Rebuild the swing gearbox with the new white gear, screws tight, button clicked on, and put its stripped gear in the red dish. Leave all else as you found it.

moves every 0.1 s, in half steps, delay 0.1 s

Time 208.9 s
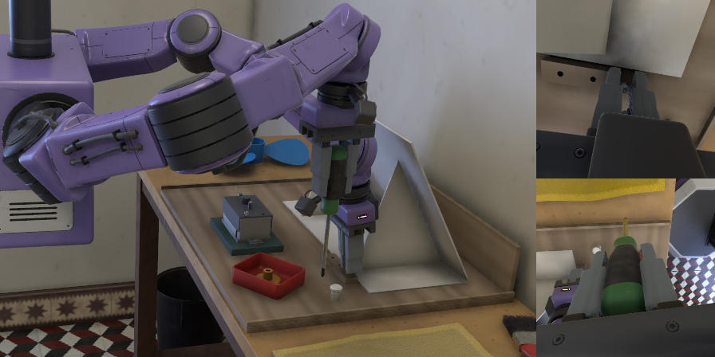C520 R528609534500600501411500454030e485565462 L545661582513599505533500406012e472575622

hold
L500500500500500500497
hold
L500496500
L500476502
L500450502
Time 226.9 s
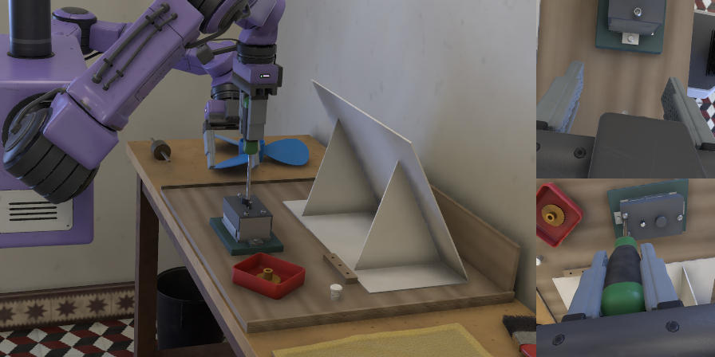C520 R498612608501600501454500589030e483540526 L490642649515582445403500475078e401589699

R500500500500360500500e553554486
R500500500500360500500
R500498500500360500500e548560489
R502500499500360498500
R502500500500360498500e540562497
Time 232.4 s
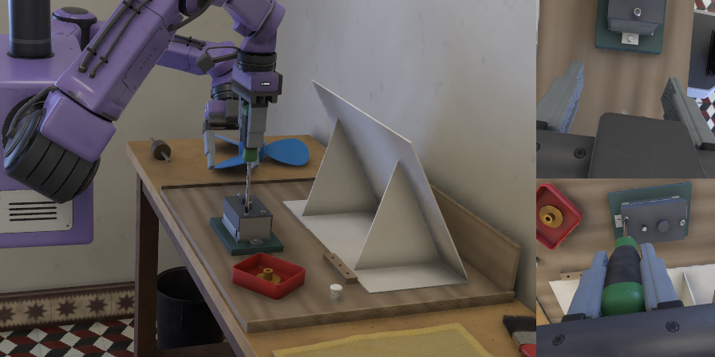C520 R498616607500600500472500596030e474535531 L490642649515582445403500475078e401589699

R501504502498644500500e473492518
R502504500498642500500e490498508
R502504500500642500500e480496514
R502502499500632498500
R500490500499586498500
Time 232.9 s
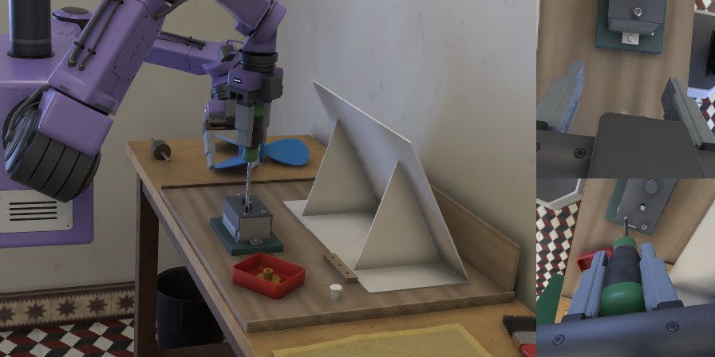C520 R498616608499600500571501570030e467533535 L491642649515582445403500475078e401589699

R500478500499524498500
R500476500498452500500
R499486498500400500500e544508471
R499496498500370500500e562516465
R499498498500360500500
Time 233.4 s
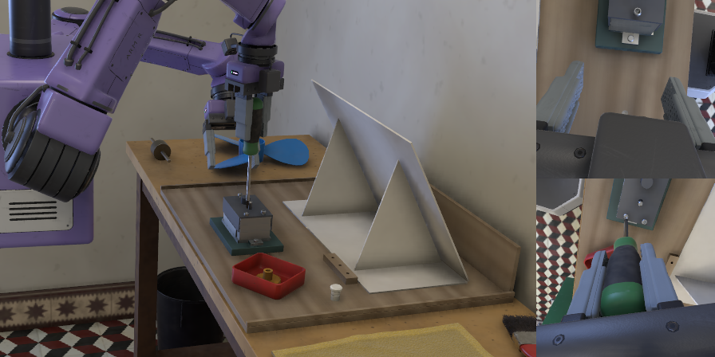C520 R498613608500600499564500577030e465532535 L490642649515582445403500475078e401589699

R500498498500360500500
R500500500500360502500
R500500500500360502500
R499500498500360500500
R500500498500360500500e555540476
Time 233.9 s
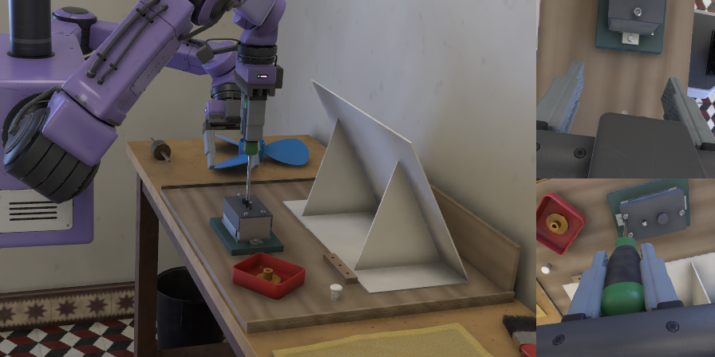C520 R498613608500600499464501593030e478537529 L490642649515582445403500475078e401589699

R500500498500360500500
R500500498500358500500e555552482
R500500500500358500500
R500500500500358500500e548556487
R502500500500360500500
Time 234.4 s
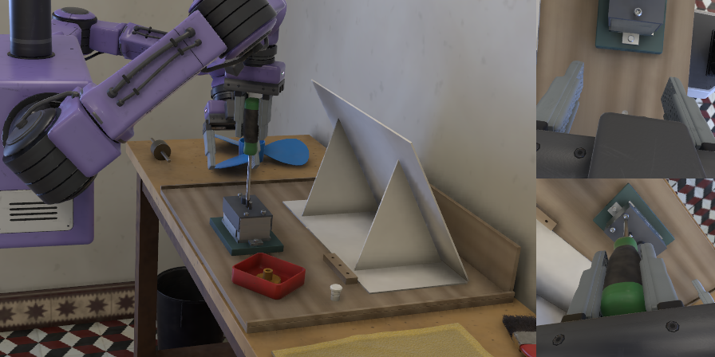C520 R498612607501600500400501502030e492549524 L491642649515582445403500475078e401589699

R502500500500360500500e543560493
R502500500500360500500
R500500500500360500500e535564498
R500500500500360500500
R500500500500360500500e528566504
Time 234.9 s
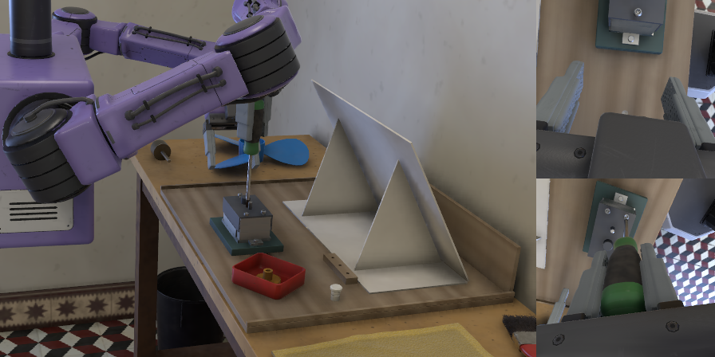C520 R499613607500600500450500414030e500562523 L490642649515582445403500475078e401589699

R500500500500358500500
R500500500500358500500e521564509
R500500502500358500500
R500502502500360500500e514568518
R498502501500360500500
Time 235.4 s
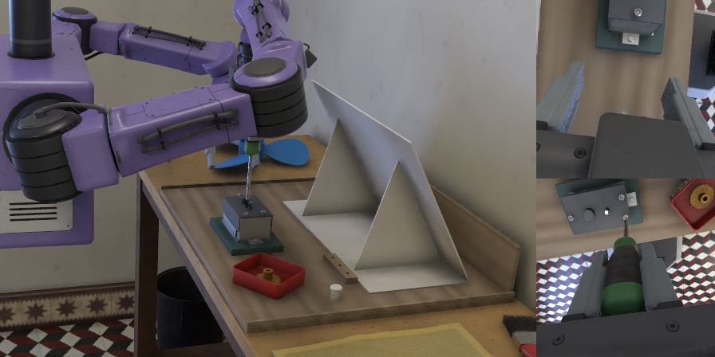C520 R499612608500600500543500410030e504573525 L491642649515582445403500475078e401589699

R498504501500360500500
R498502500500360500500
R498502500500360500500e502534511
R498502500500358500500e501522506
R498502500500358500500e500510502
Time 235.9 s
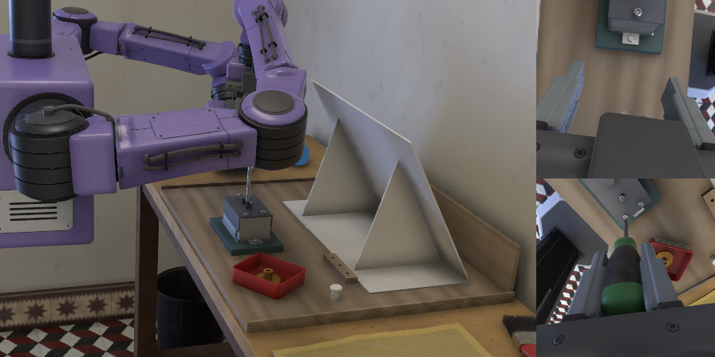C520 R498613608500600500600500493030e505585529 L491642649515582445403500475078e401589699

R498502500500366500500
R498500500500408500500
R500500500500452500500
hold
hold
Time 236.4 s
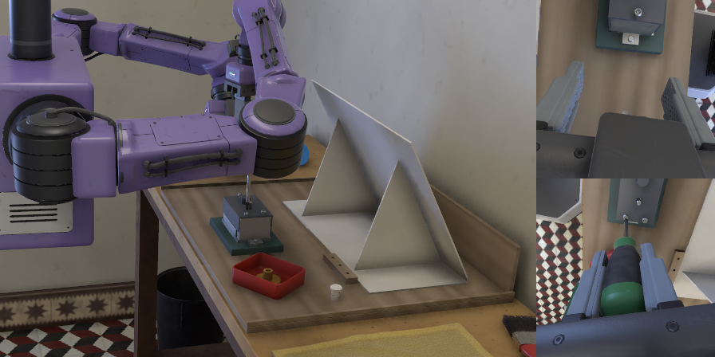C520 R498614608500600500578500562030e505589530 L491642649515582445403500475078e401590699

hold
R498500500
R498504500498500500500
R498512500
R500518500498508500500
R500516500500548500500
R500508498501594502500e503474486
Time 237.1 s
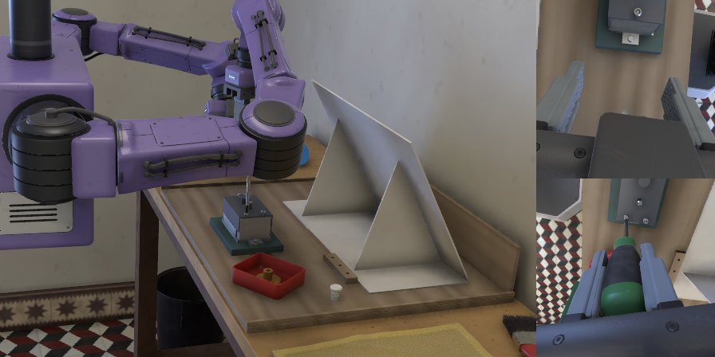C520 R498615608500600499579501562030e505590530 L490642649515582445403500475078e401590699

R500506498500630500500e502456482
R502506499500642502500
R502506500498644501500
R502506499497644503500e492438482
R500506498498644501500
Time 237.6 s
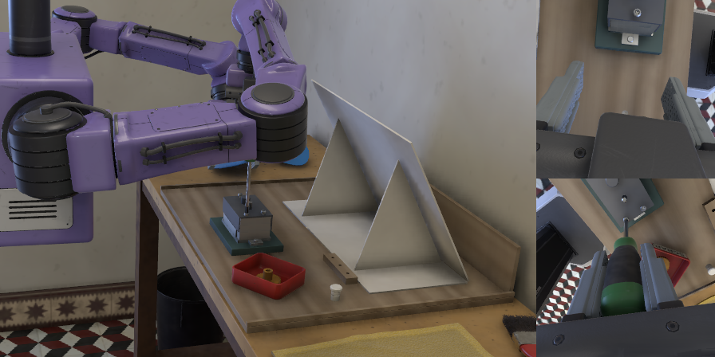C520 R498616608500600501598501480030e505581526 L490642649515582445403500475078e401589699

R500506498500644502500e487442487
R499506498500644502500
R500506498500646502500e479440493
R498506500498646501500
R498506500497644503500e473442500
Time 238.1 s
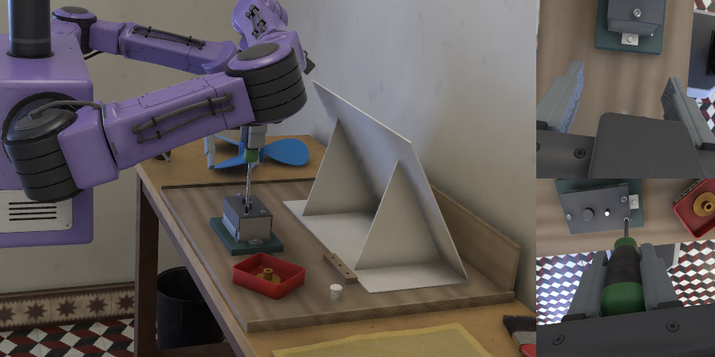C520 R499616607500600502529502404030e502567523 L490642649515582445403500475078e401589699

R498506500500644502500
R499506498500644502500e469444501
R498506500500644502500
R498506500500644502500e458446511
R498506501500644502500
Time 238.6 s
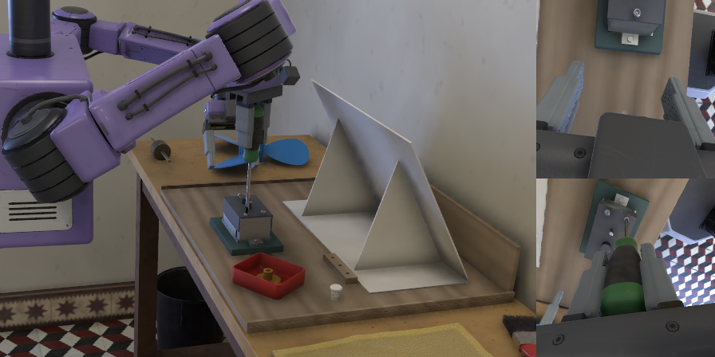C520 R498616607501600501422501438030e493551524 L490642649515582445403500475078e401589699

R498506500500646502500e451448515
R498506500500644500500
R498506500500644500500e446454522
R498506501500644500500
R498506501498644500500
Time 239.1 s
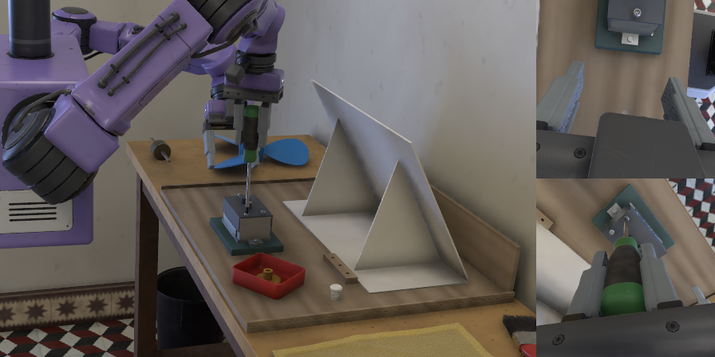C520 R498616607501600501405501530030e484541526 L490642649515582445403500475078e401589699

R500506502498644501500e438464535
R500506502500644500500
R500506500500646500500e440476535
R500504500500646500500e454484528
R500504500498646500500e476494517
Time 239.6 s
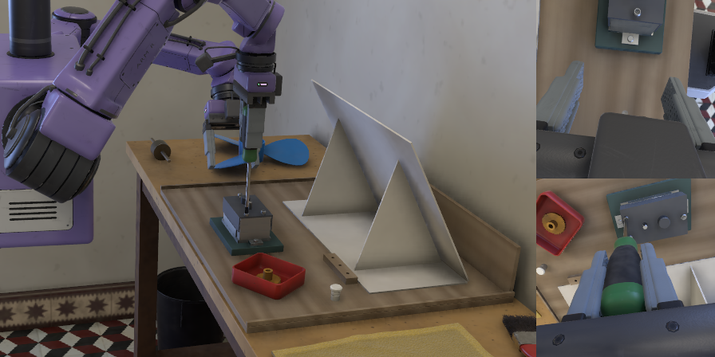C520 R498616607500600500481500598030e470534533 L490642649515582445403500475078e401589699

R501504502498644500500e491500512
R502504500498644500500e494500509
R502502500500634500500e485498511
R500490498500588500500
R500478498500526500500
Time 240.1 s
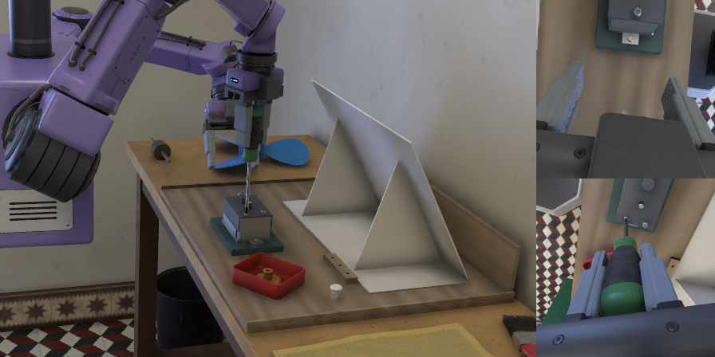C520 R498616608499600500578501563030e467533536 L490642649515582445403500475078e401589699

R498476500500454500500
R498484500500404500500e541510475
R499496498500376500500e556518470
R500500498500366500500
R500500498500366500500
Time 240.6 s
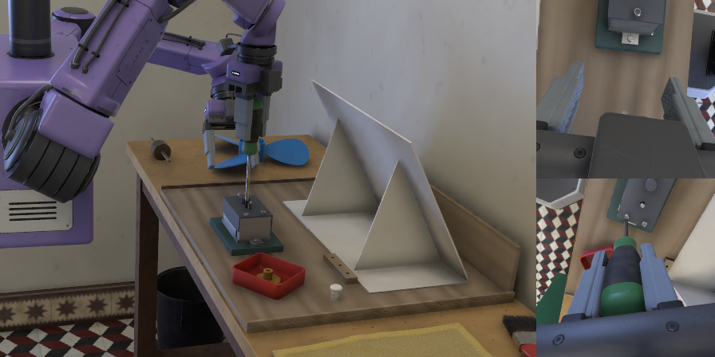C520 R498613608500600499548501588030e473535531 L490642649515582445403500475078e401589699

R499500498500366500500
R499498498500366500500
R499500498500366500500
R500500498500366500500e554544478
R500502498500366500500
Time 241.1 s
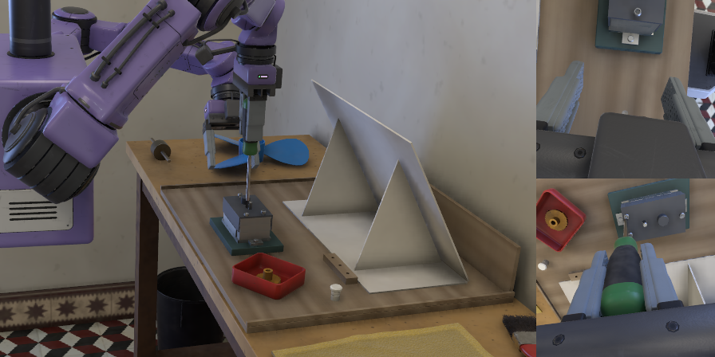C520 R498613607501600500460501592030e482539527 L490642649515582445403500475078e401589699

R502500499500366500500
R502502499500366500500e548552487
R500502500500366500500
R500504500500366500500e547562492
R502504500500366500500
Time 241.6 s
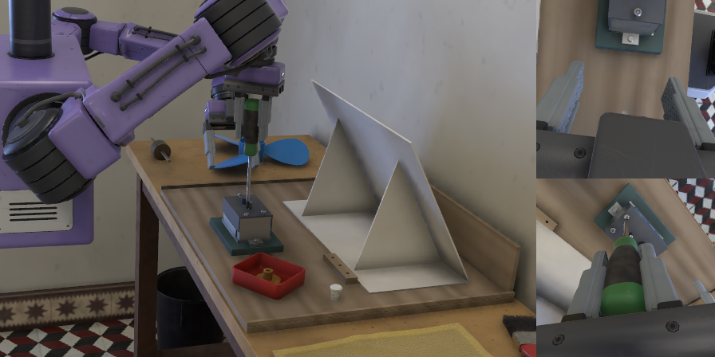C520 R498613607501600500401501514030e493550523 L490642649515582445403500475078e401589699

R502504500500372500500
R502502500500410500500e523540499
R500500500500454500500
hold
hold
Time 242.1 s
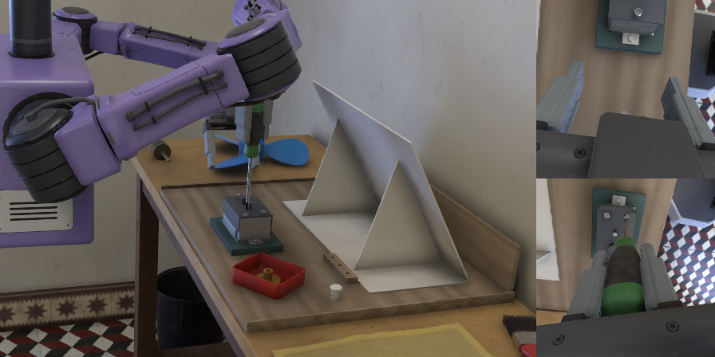C520 R499614607500600501421500438030e499561523 L491642649515582445403500475078e401589699

hold
R498512500
R498520500500508498500
R498520500500548498500
R498510500500594500500e479464501
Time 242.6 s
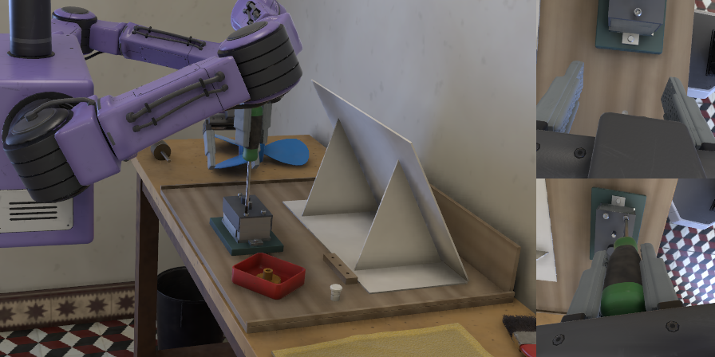C520 R498616607501600501420501440030e500561523 L491642649515582445403500475078e401589699

R498506500500630500500e468448505
R498506501500642502500
R498506501500646502500e458444513
R498506501500646502500
R498506501500646500500e453450516
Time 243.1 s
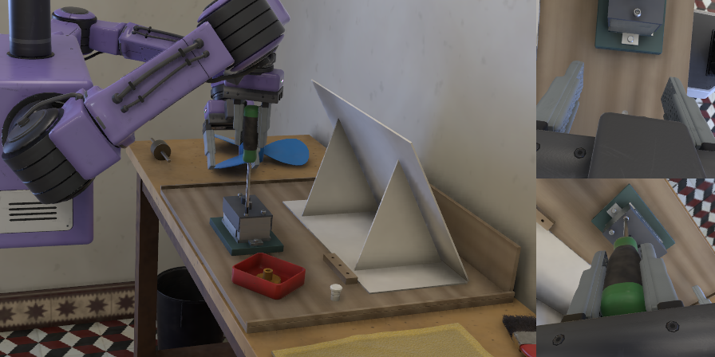C520 R498616607501600500405501531030e493551524 L490642649515582445403500475078e401589699

R498506501500644500500
R500506502500628502500
R500506500500608502500e459466519
R500506500500594502500
R500506500500586500500
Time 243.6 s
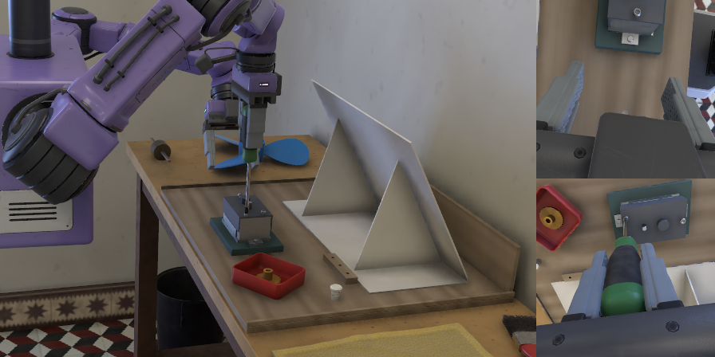C520 R498616607500600500476500597030e481539528 L490642649515582445403500475078e401589699

R498506500500562500500
hold
hold
R500506500
hold
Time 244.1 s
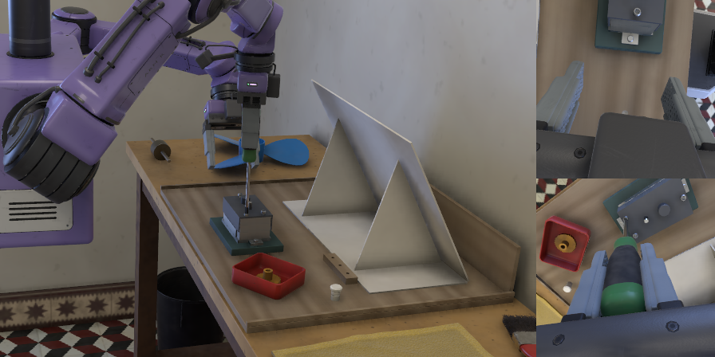C520 R498616608501600500502500600030e477537530 L490642649515582445403500475078e401589699

R500504500500500502500e508506500
R500504500500488502500e513510497
R500500500500476502500
R500488500500476502500
R500478500500480500500
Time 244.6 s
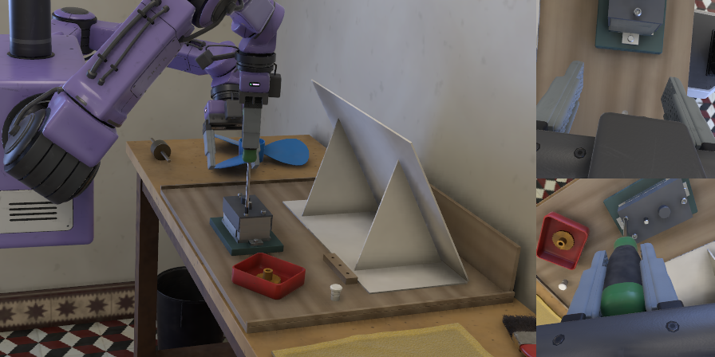C520 R498616608500600500494500600030e479538529 L490642649515582445403500475078e401589699

R500476500500468500500
R502484500500444500500
R504492501500412500500e540530487
R508494502500390500500e549540485
R510496502500376500500e553546486
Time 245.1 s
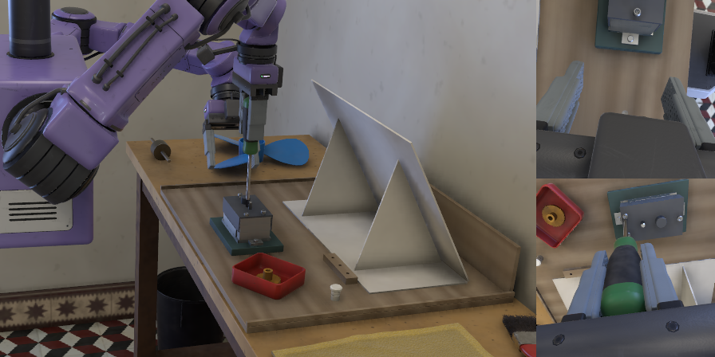C520 R498612608500600500456500590030e482540527 L490642649515582445403500475078e401589699

R510494502500372500500e548548489
R508494502500372500500e545550492
R508494502500372500500e543552493
R510496502500372500500e538552496
R510496502500370500500e535552500
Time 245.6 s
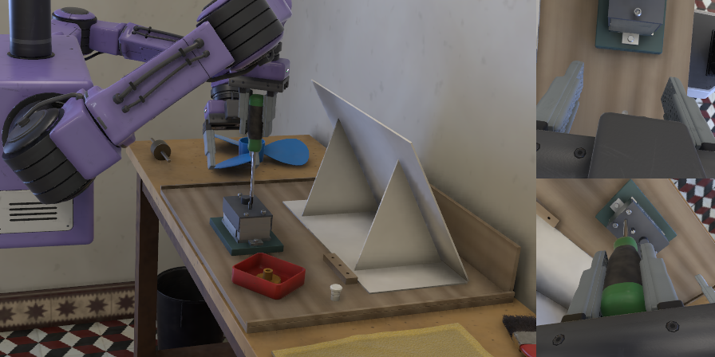C520 R500611608500600500401500514030e493551525 L490642649515582445403500475078e401589699

R507496504500370500500e531552501
R507494504500370500500e528552504
R507496504500370500500e525554506
R510496502500370500500e523554507
R510496502500370500500e521554509
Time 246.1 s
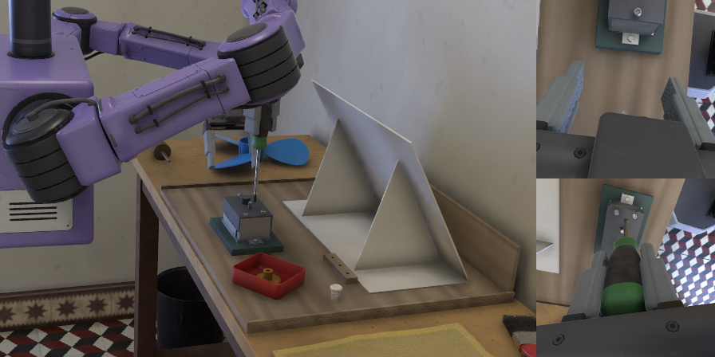C520 R502610609500600500433500425030e499562525 L490642649515582445403500475078e401589699

R508494502502372500500e518554510
R507494504502372500500e514554511
R507494504502372500500e511554515
R507496504500370498500e508552518
R508496502500372498500e507552516
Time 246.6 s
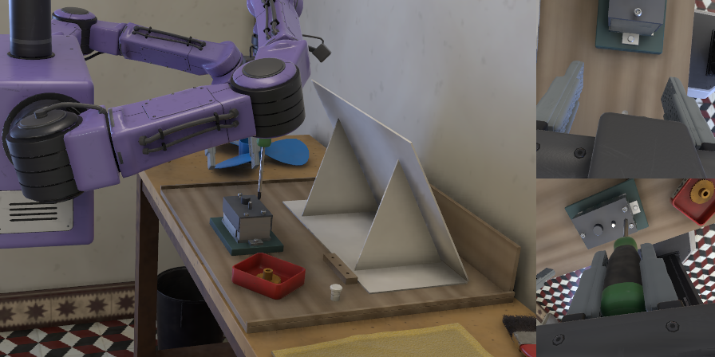C520 R504609610499600501525501403030e503574528 L491642649515582445403500475078e401589699

R508496502500376498500e504544519
R508498502500388500500e501524513
R506508501500418500500e501512504
R502520500500452500500e502506492
R500520500502480500500
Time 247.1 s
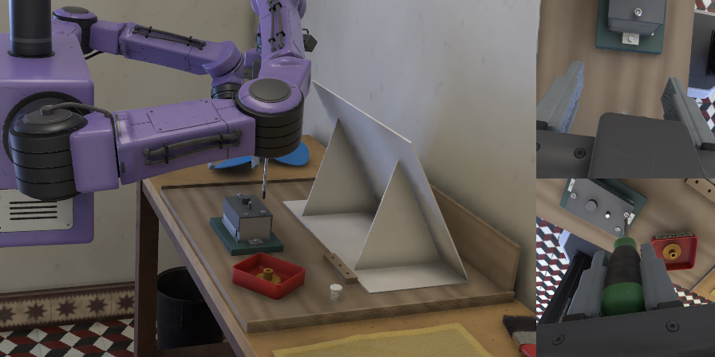C520 R506609610500600500588501452030e504582531 L491642649515582445403500475078e401589699

hold
hold
R498498500500500500500
hold
R500500500
R500508500498500500500
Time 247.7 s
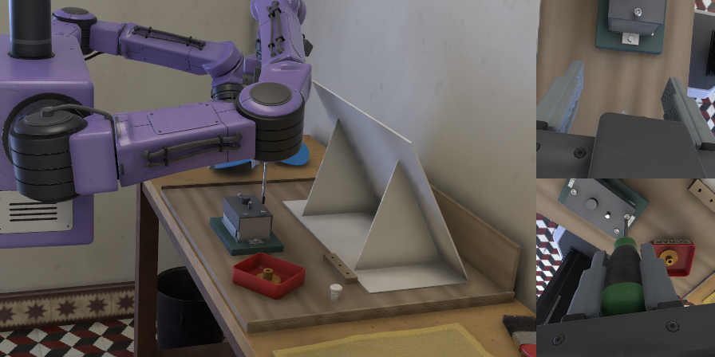C520 R506611610499600501590501457030e504583530 L490642649515582445403500475078e401589699

R502514499
R500514498
R500508498498500500500
R500510500
R500516500498506500500
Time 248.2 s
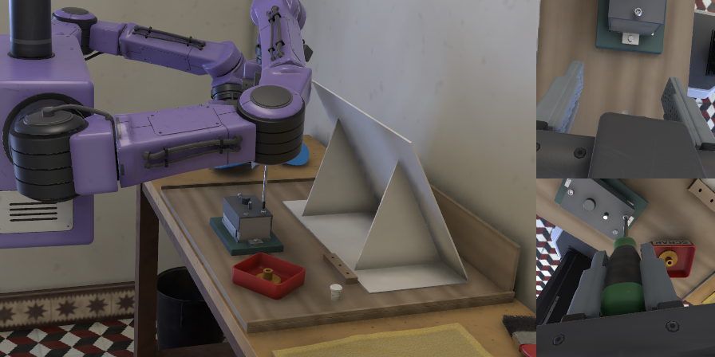C520 R506614610500600500590500457030e504584530 L491642649515582445403500475078e401589699

R500516500500546500500
R502508499502592500500e501474486
R500504498502626500500e498456483
R500504498500636500500
R500504498498638500500e491444488
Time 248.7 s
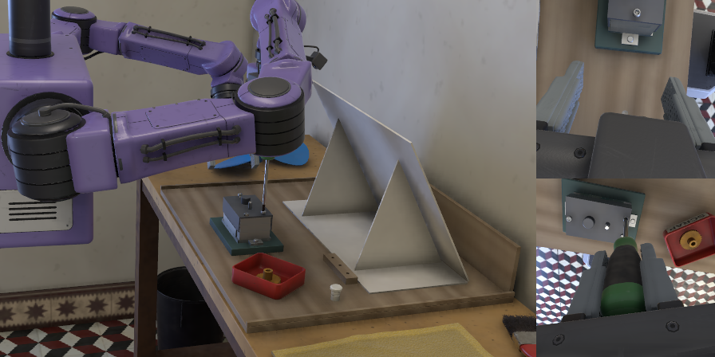C520 R506615610500600501556501417030e504581529 L490642649515582445403500475078e401589699

R500504498498640500500
R500504498500640500500e486444491
R500504498500640500500
R500504498500640500500e480448497
R500504500498638500500
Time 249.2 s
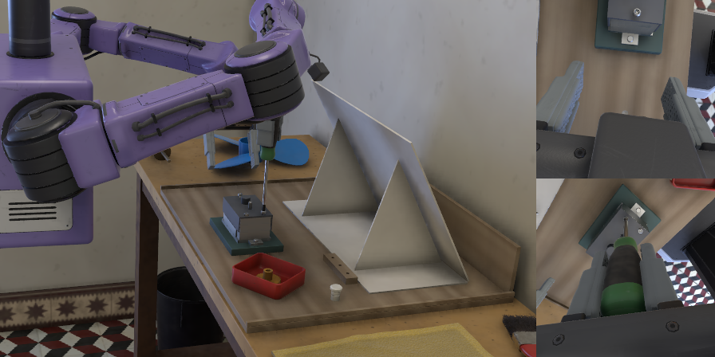C520 R506615610500600501456501410030e502568526 L490642649515582445403500475078e401589699

R500504500498638500500e475450502
R500504500500638500500
R499504498500640500500e468448505
R498504500500640500500
R498504500498640500500e462450514
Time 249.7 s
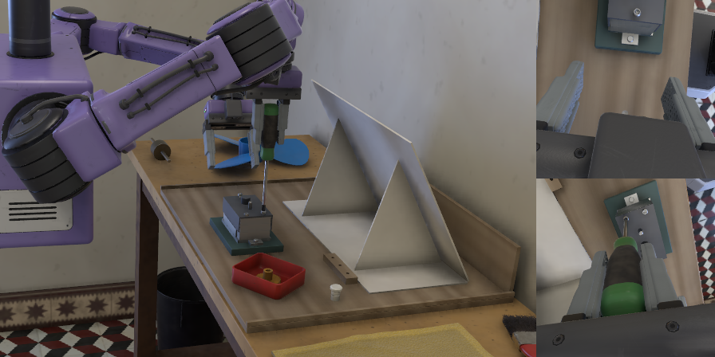C520 R506615610501600501400501493030e496556526 L490642649515582445403500475078e401589699

R498504501498640500500
R498504500498638500500
R500504500500638500500e454458522
R500504500500638500500
R500504502498640500500e452468528
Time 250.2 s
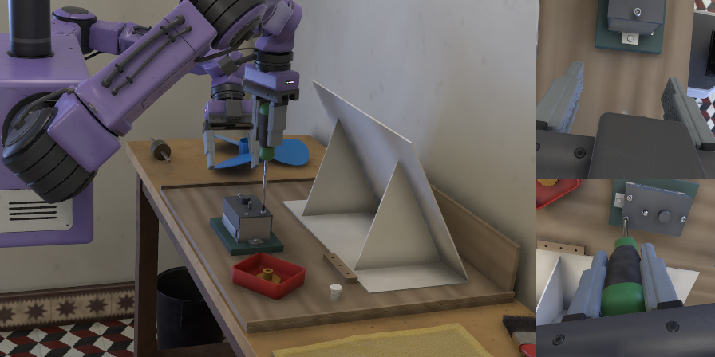C520 R505615610501600500454500589030e485544530 L490642649515582445403500475078e401589699

R500504502498640500500
R500504502498640500500
R500504500500638500500e445474532
R500504500500638498500
R500504500499638498500e449484533
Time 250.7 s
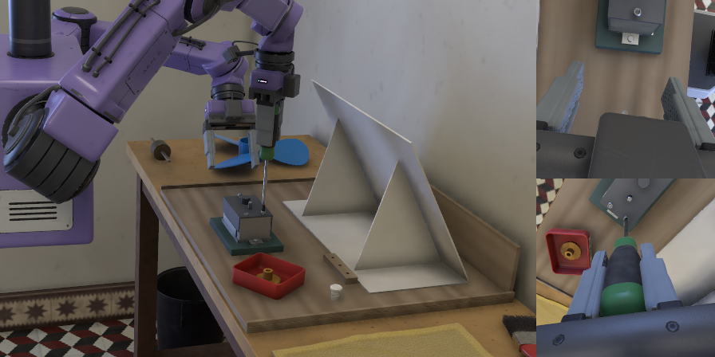C520 R506615610500600500554500584030e473537537 L490642649515582445403500475078e401589699

R500502500498630500500
R500490500498584500500
R500478500498524500500
R498476500500450500500
R499484498500398500500
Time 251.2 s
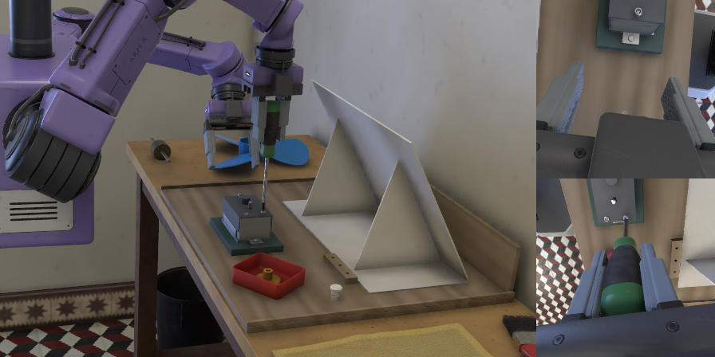C520 R506613611500600499590501544030e467535540 L491642650515582445403500475078e401589699

R499496498500368500500e551514467
R499500498500360500500
R498500500500360502500
R499498498500360502500e554528469
R499498498500360502500
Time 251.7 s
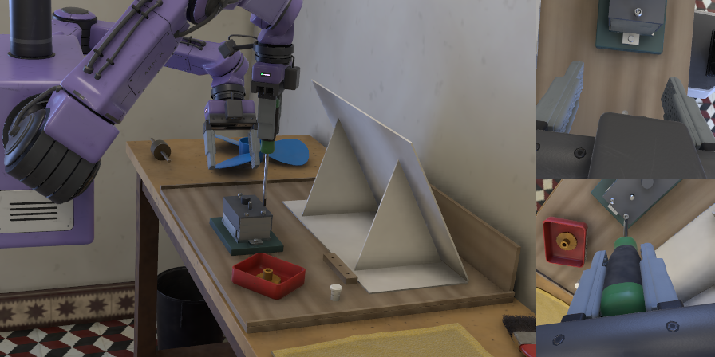C520 R505612610500600499513501599030e476538534 L491642649515582445403500475078e401589699

R500500498500360500500e556538472
R500500498500360500500
R500500498500360500500
R500500498500360500500e547546482
R500500498500360500500
